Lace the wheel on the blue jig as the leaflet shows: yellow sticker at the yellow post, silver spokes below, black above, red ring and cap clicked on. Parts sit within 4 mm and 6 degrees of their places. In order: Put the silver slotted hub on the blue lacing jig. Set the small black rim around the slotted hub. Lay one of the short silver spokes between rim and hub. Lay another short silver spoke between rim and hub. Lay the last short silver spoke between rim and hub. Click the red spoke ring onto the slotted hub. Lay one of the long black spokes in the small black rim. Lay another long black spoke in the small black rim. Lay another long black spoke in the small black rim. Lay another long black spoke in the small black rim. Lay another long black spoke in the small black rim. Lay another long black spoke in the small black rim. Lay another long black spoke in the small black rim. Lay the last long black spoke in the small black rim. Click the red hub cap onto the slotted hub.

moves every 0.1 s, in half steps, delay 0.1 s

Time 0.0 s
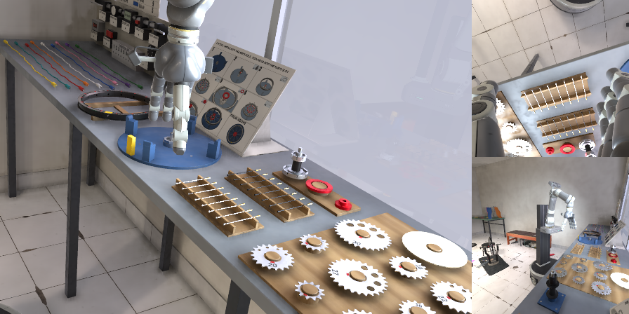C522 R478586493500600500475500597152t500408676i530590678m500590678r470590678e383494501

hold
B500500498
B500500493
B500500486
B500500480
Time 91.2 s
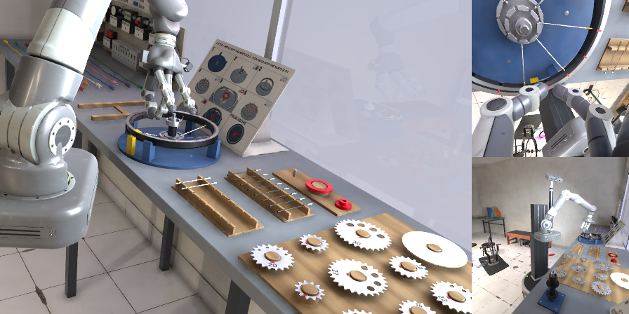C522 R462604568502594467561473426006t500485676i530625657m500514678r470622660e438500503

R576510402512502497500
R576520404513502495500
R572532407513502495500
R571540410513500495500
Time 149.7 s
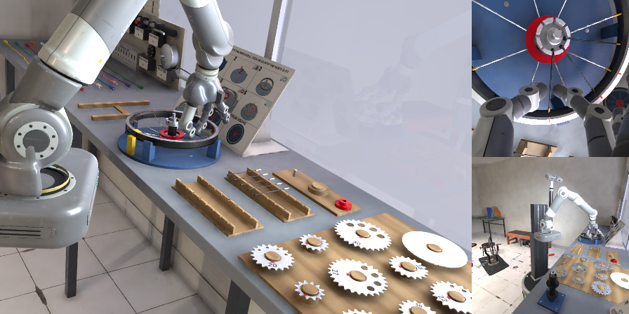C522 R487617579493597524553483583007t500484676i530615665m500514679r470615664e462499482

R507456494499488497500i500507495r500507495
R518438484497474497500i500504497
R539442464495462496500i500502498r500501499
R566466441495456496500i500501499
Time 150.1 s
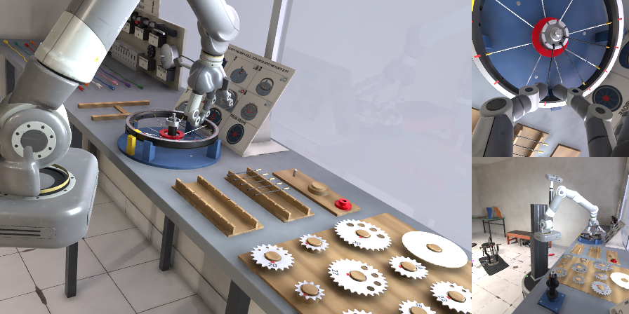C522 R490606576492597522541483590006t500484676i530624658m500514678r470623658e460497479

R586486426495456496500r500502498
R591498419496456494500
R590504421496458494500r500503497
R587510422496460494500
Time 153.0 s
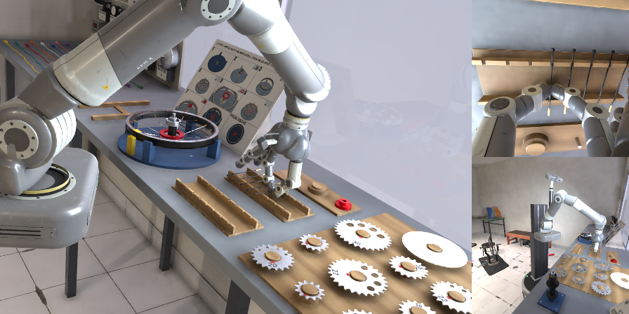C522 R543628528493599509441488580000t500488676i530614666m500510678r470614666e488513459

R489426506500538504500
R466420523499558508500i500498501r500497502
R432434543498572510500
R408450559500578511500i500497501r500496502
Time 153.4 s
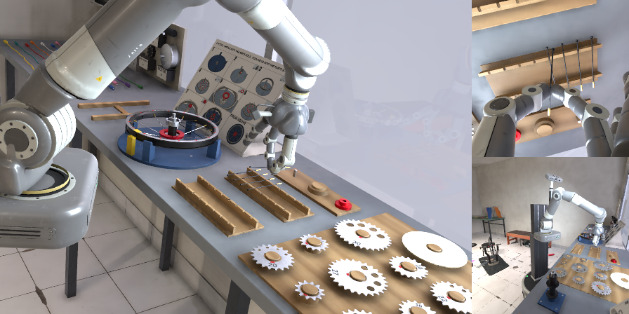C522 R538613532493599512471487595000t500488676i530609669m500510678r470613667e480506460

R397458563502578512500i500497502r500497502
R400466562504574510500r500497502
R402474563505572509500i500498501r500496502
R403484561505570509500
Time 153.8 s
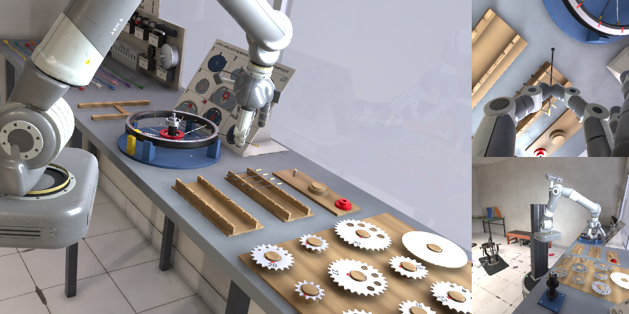C522 R516604546494598517530485594000t500488676i530606671m500510678r470609669e463496465

R405492560507568509500
R412498558508564508500
R416500555508560506500
R422500552507556503500
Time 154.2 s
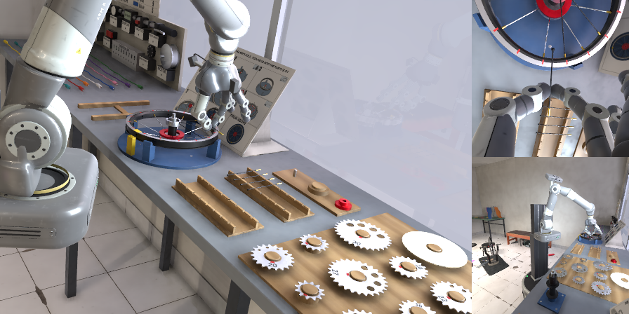C522 R495603559499597523573484567000t500488676i530605671m500510678r470605671e449491469

R428500548507552503500
R430502546507550503500
R441512536516542504500
R458530521529530508500
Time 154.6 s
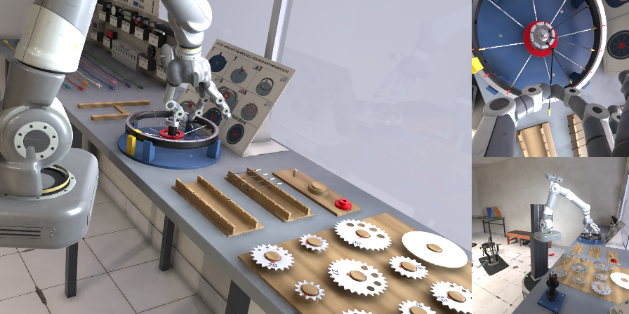C522 R479603570507596528593483532000t500488676i530605671m500510678r470605671e440489472

R475540509535520510500
R490540498525512508500
R501534494514504504500
R502520494
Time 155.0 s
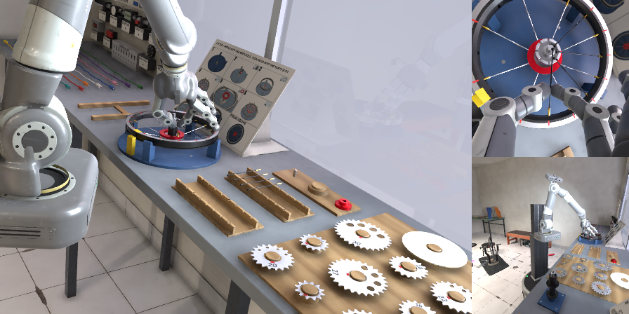C522 R474611572507589544597484516000t500488676i530605671m500510678r470605671e438488470

R502506496
hold
hold
R501504498496500500500
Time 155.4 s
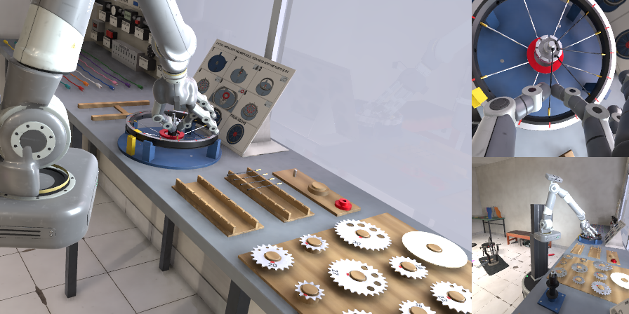C522 R475613572507589546597484516000t500488676i530605671m500510678r470605671e439489470

R502506496492500499500
R500508496488500497500
R501508492486500496500
R501508494484500496500
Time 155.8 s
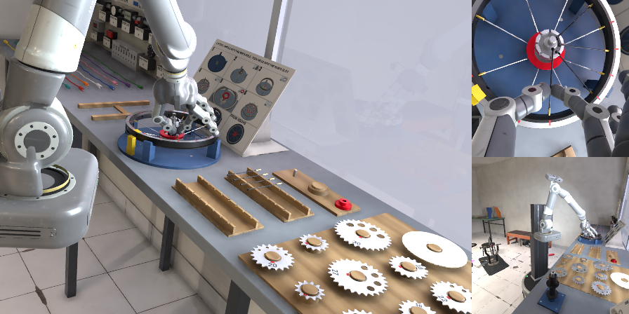C522 R475614571508591540597484517000t500488676i530605671m500510678r470605671e439489472

R502508496484500496500
R500506500483500495500
R501504503484500496500
R499504502486500496500
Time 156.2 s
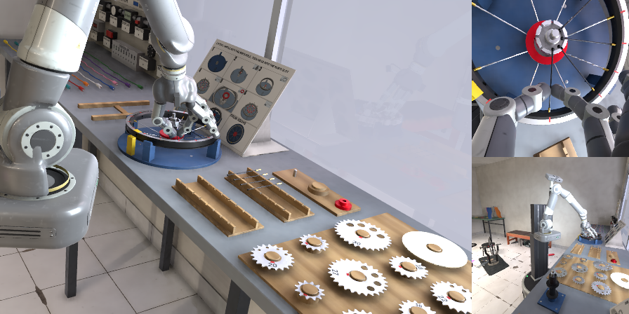C522 R475616570511595529597483519000t500488676i530605671m500510678r470605671e440490476

R499504502488500497500
hold
hold
hold
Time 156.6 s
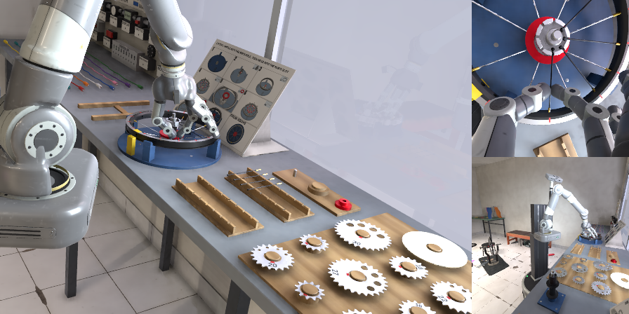C522 R475617570512597522596483520000t500488676i530605671m500510678r470605671e442491479

hold
Rt500503499m500495498
Rt500501500m500498500
Rt500499500m500501500
Rt500498500m500502500
Rt500497500m500503500
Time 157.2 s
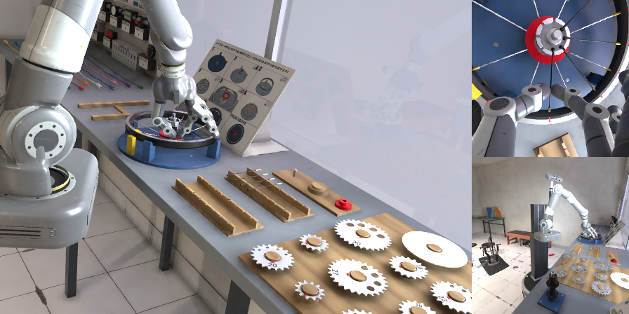C522 R475617570512597522596483520000t500488676i530605671m500510679r470605671e442491479

Rm500502500
Ri500505497m500502500r500504497
Rt500499500i500512492r500512493
R500498500t500499500i500513491r500513492
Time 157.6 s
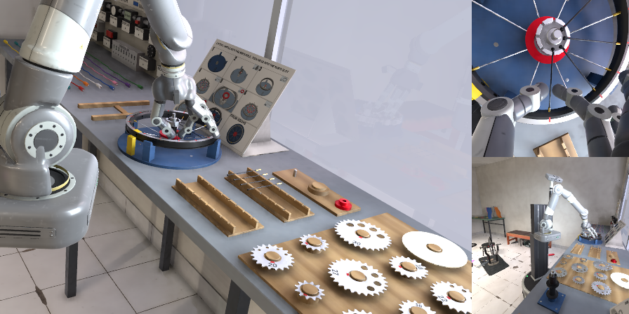C522 R475617570512597522596483520004t500485676i530606671m500513678r470606670e442491479

R500484500498498499500i500512491r500512491
R503468499498492499500i500509493r500507494
R509452493498476499500i500506495
R517442490496458500500i500504497r500505496
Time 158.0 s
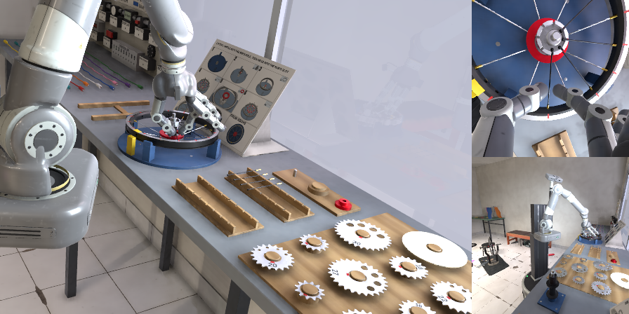C522 R475613570512597522596483523006t500484676i530621660m500514678r470620662e440490478

R535452480494448499500r500505496
R556474471494446499500r500503497
R568488463494446499500
R579494457494444498500r500502498
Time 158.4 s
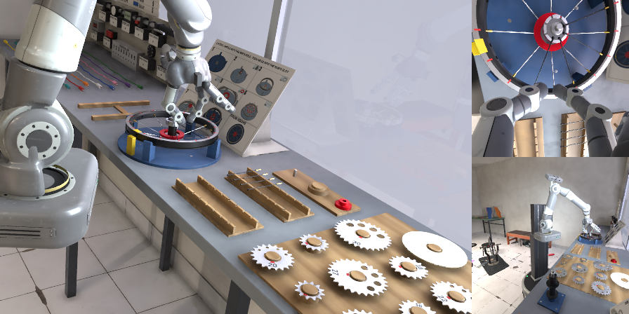C522 R483604566505598522581483556006t500484676i530625657m500514678r470624658e441489473

R586498452494442498500
R591504449494438498500
R595508449495434496500
R597514446496432494500
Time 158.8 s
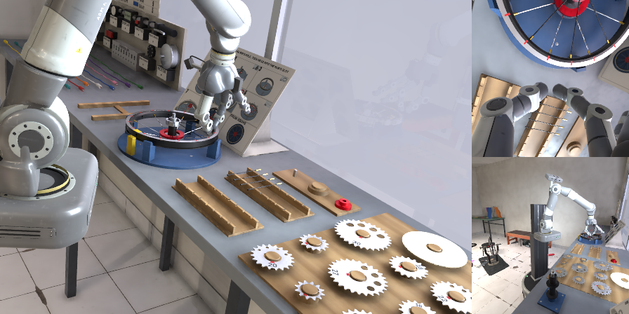C522 R501603556498598518548485587006t500484676i530625657m500514678r470623659e450492471

R598522444497432492500e575530482
R600530444497430492500
R596536447497430492500
R586542452499430493500
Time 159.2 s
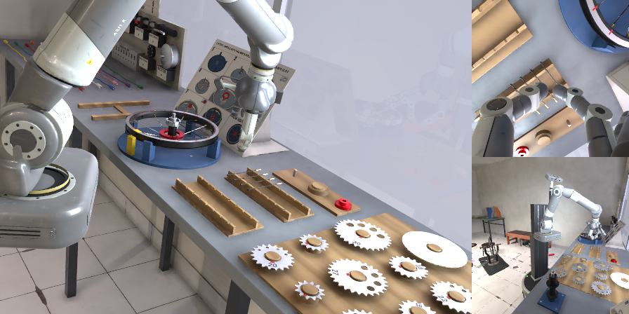C522 R523608543494599514496486599006t500484676i530625657m500514678r470623658e467498467

R571556461501432492500
R548564473501442492500
R523566488501464494500
R503556499500484496500
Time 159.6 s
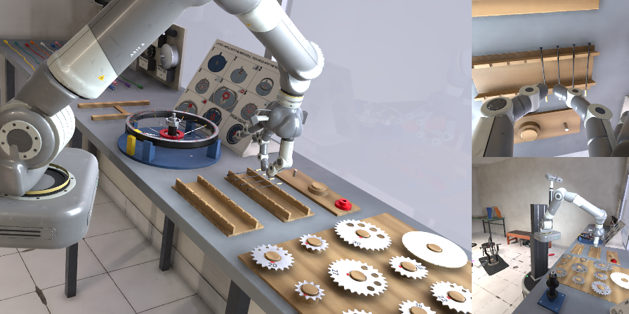C522 R538620534492599511448487584006t500484676i530625657m500514678r470623658e482508464

R497538501499494497500
R500522500
hold
hold
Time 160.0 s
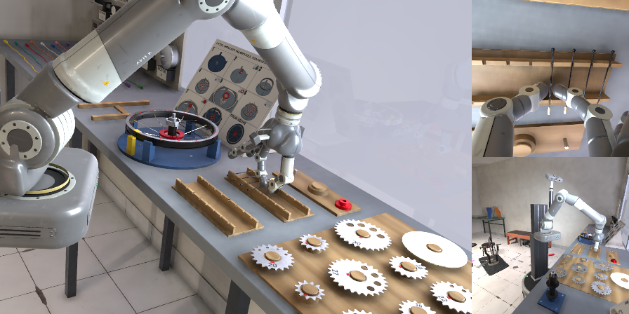C522 R539629534493599510441488580006t500484676i530625657m500514678r470623658e486511464

hold
hold
Rt500505500m500494500r500502498
hold
Rt500505500m500494500
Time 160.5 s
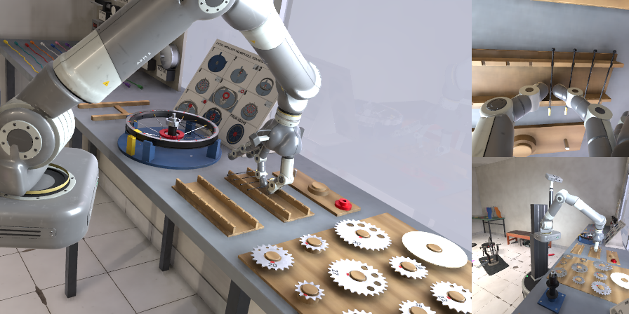C522 R539629534493599510442488580004t500485676i530625657m500513678r470623658e486511464

Rt500501499m500497498r500502498
Rt500503498i500496503m500493496r500499501
Ri500493506r500496503
Rt500505499i500493506r500495504
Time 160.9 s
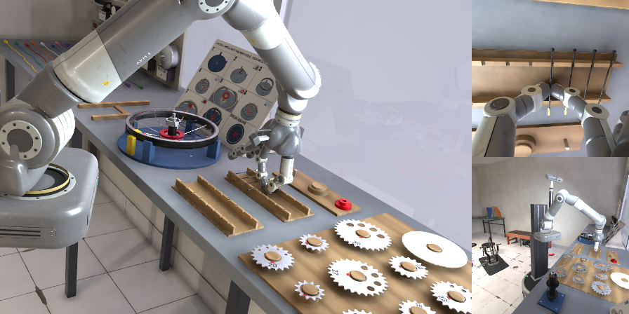C522 R539629534493599510442488580000t500487676i530624658m500509678r470622660e486511464

Rt500504499i500492506m500494498r500495504
R500494500i500492506r500493505
R500480500t500504498i500493505
R497460501499510502500i500494504r500495503
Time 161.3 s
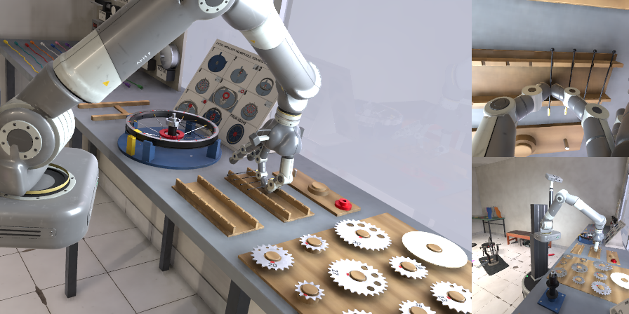C522 R539629534493599510442488580000t500488676i530614666m500509678r470615665e485511464

R493436501498536504500r500495503
R479426508499562506500i500497502r500495503
R450436525499578506500i500497502r500495503
R427452539501586509500
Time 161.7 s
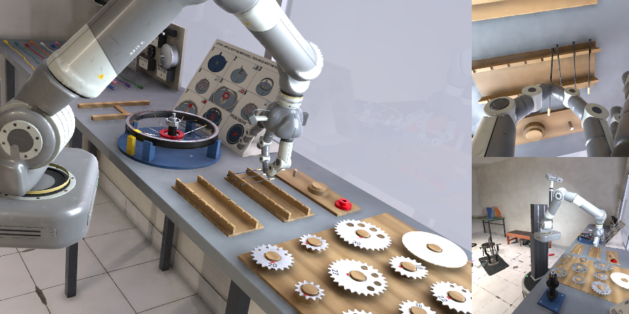C522 R537616535493599511465487593000t500488676i530608669m500509678r470609669e478505465

R414464544501586509500
R412470543503584508500
R414472544505580509500
R417474543505578509500
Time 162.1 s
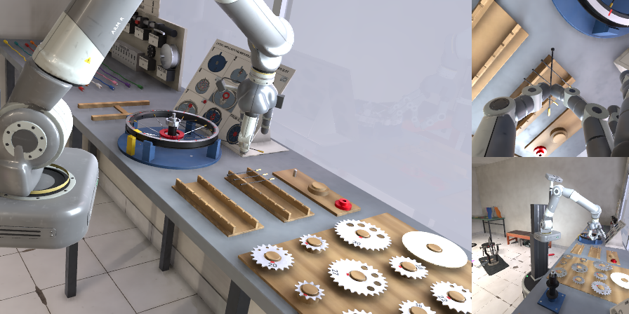C522 R519607544497599516530486594000t500488676i530606671m500509678r470606671e461495469

R423482539504574506500
R425488538505568504500
R428492537507564505500
R432496537507560503500
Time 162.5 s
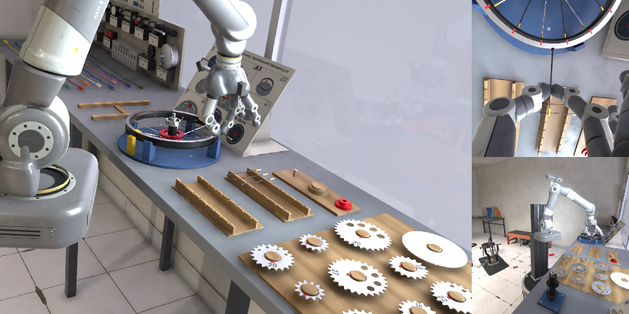C522 R502603554503598520576485563000t500488676i530606671m500509678r470606671e446490470

R438498534506556502500
R438500533506554502500
R440500533504554500500
R440502533504554500500
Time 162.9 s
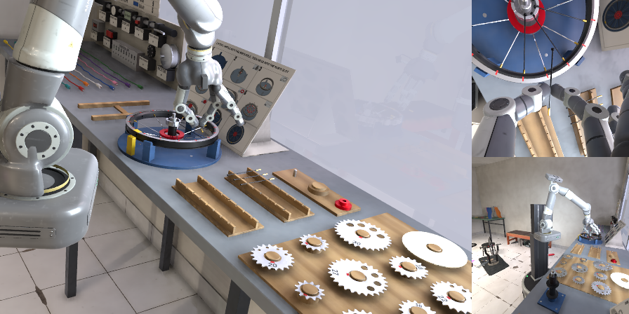C522 R488603561510597521596485523000t500488676i530606671m500509678r470605671e437488471

R442502534504552500500
R443500532505552498500
R443500532505552498500
R442502534505552498500
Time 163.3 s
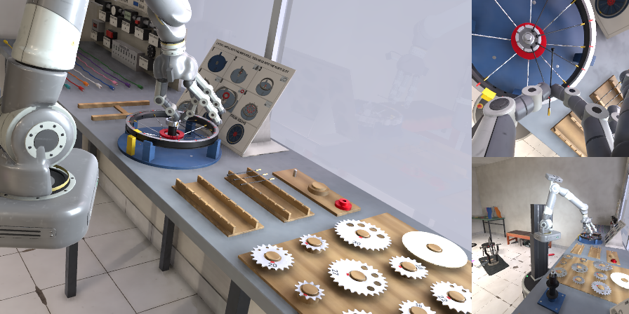C522 R475603569520596518597484483000t500488676i530606671m500509678r470605671e434488474

R452510527510544496500
R466522514519530491500
R474530504525522487500e473496497
R478530501525516487500e470496498
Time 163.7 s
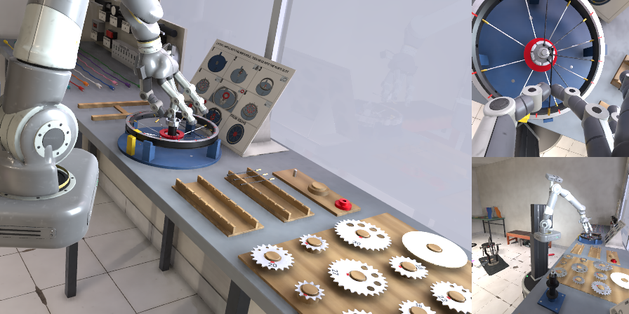C522 R465605574529594518586483451000t500488676i530606671m500509678r470605671e432489478

R483532499517508492500e483500504
R492530494508504497500
R498518495
R499506497
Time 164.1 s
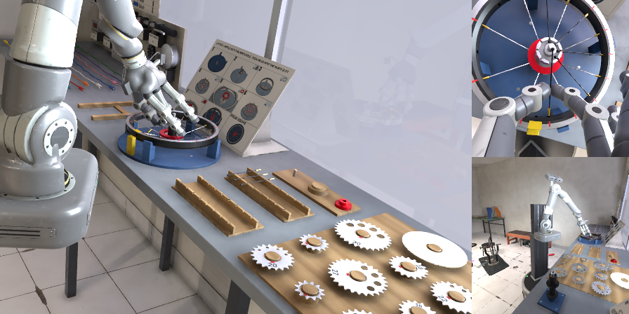C522 R461612575537589527580484442000t500488676i530606671m500509678r470605671e428489479

hold
hold
R501502498497500501500
R500506496494500504500
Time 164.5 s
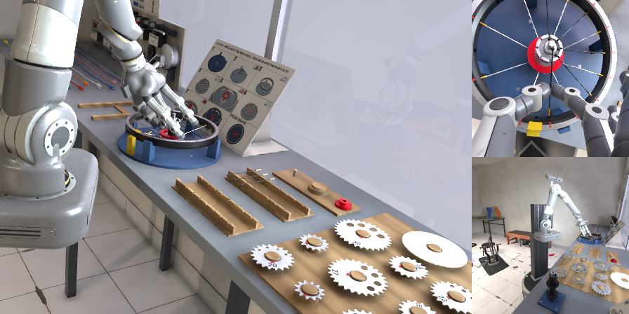C522 R461613574537589527580484442000t500488676i530606671m500509678r470605671e428489479

R498508495491500505500
R498508495489500506500
R498508495485500509500
R499508497485500511500
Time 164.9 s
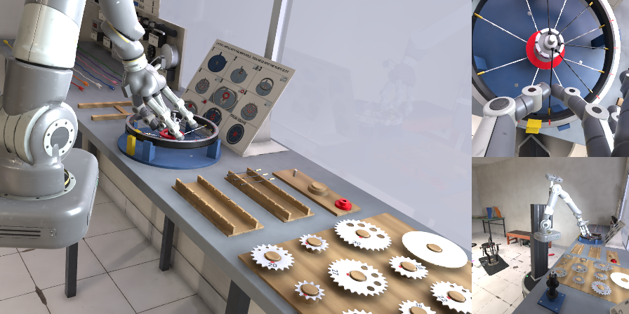C522 R461615573534592522581484443000t500488676i530606671m500509678r470605671e430490481

R500508500485500509500
R502506501486500507500
R501504503488500508500
R499504502491500507500
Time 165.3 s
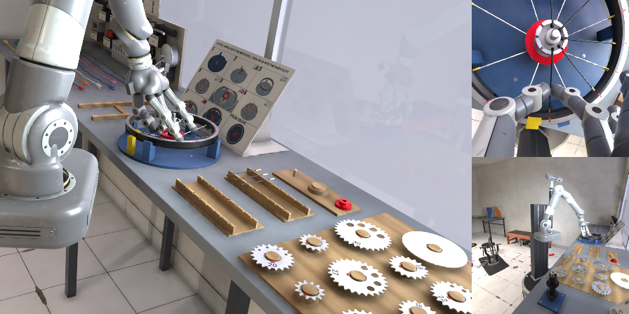C522 R461616573528595511582483445000t500488676i530606671m500509678r470605671e434491486

hold
R500500500499500502500
hold
hold
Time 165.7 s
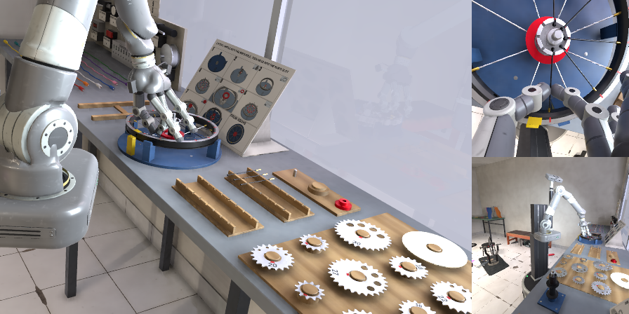C522 R461617573524597507582483446000t500488676i530606671m500509678r470605671e435492488

Rt500503499m500495498
Rt500501500m500498500
Rt500499500m500501500
Rt500498500m500502500
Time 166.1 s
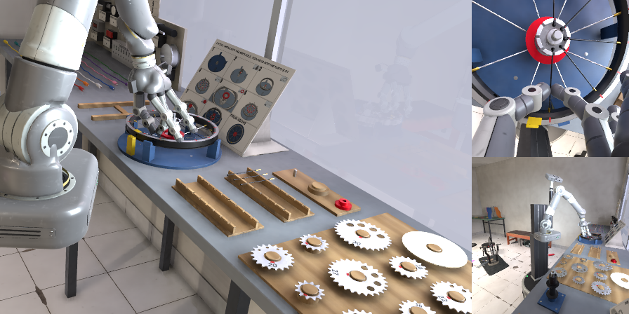C522 R461617573524597507582483446000t500488676i530606671m500510679r470605671e435492488

Rt500496500m500503500
hold
Rt500498500i500504497m500502500r500504497
Ri500511492r500512492
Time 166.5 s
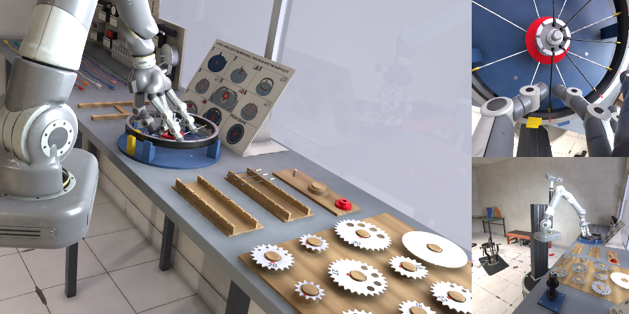C522 R461617573524597507582483446005t500484676i530606671m500513679r470605671e436492488

R500498500i500514490r500514491
R500482500i500513491r500512492
R503464499500502500500i500508493r500508494
R518444493497508503500i500504496r500504496
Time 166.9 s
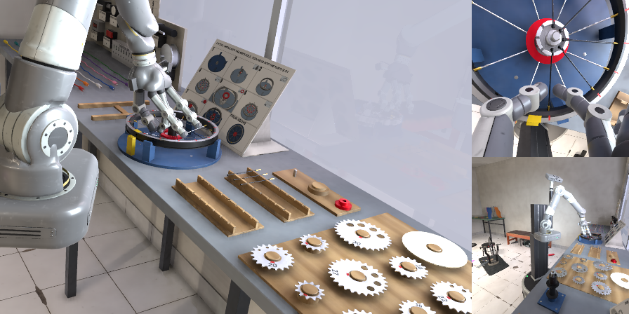C522 R461614573524597507582483446006t500484676i530622660m500513679r470621661e435492487

R542434487496514505500i500503497r500503497
R577452476495516507500i500503497
R607478467492516508500i500503497
R621498465492516508500i500503497
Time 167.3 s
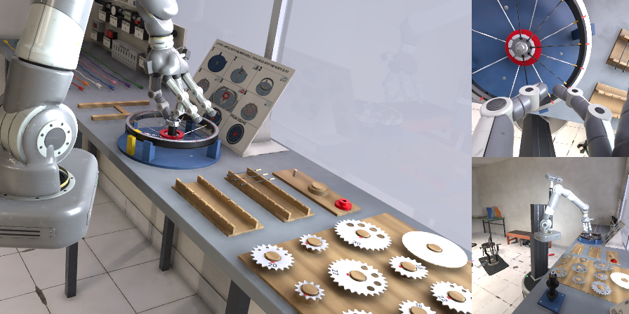C522 R473603569521598502577485438006t500484676i530620661m500513679r470624657e435490482

R622506463495516507500i500503497
R619514461496516505500i500503497
R618522463496516505500i500503497
R615532464497516507500i500503497
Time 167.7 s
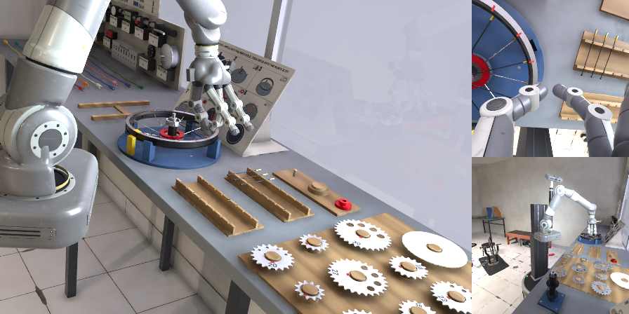C522 R499605560516599496570486430006t500484676i530617664m500513679r470624657e445493485

R610540466497516507500i500505496
R598552470498516506500
R577564476498514506500i500505496
R543570486498510504500i500505496
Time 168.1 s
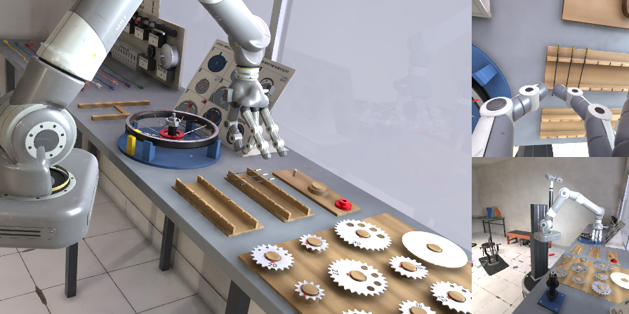C522 R522615553509599492561488422006t500484676i530620661m500514679r470624657e459500490

R513568495500506500500i500504496
R497550501
R497530503i500504496
R500514500
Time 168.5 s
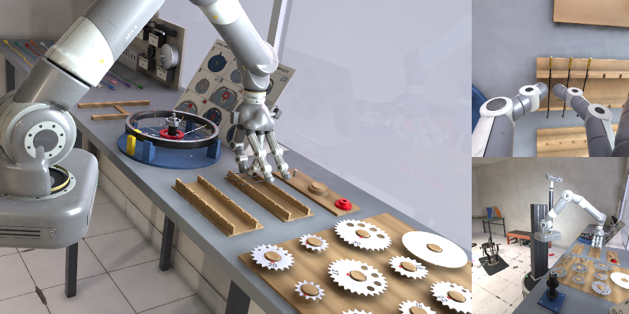C522 R526628552507599491558488420006t500484676i530621661m500514679r470624657e467506495

R498502499500500500500
R498498499
hold
Rt500504500i500503497m500495500
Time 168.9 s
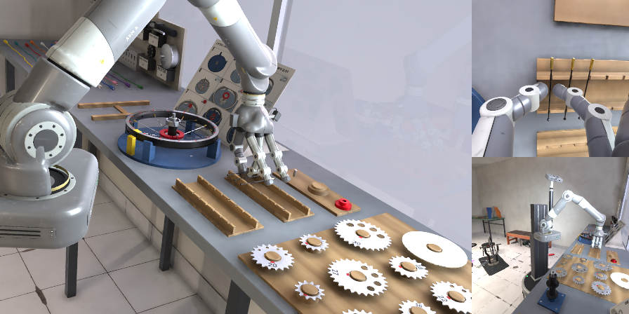C522 R526629552507599491559488420006t500484676i530621660m500514679r470624657e467507495

R500500500t500505500m500494500
Rt500505500m500494499
Rt500501500m500497499
Rt500503498i500502498m500493497r500497503
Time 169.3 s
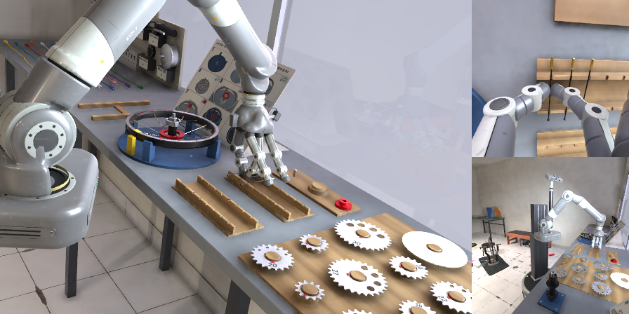C522 R526629552507599491559488420000t500488676i530620661m500510679r470624657e467507495

Ri500499501r500493506
Rt500505498i500497502m500492497
Ri500497503m500493497r500493506
R500496500i500497502r500493505
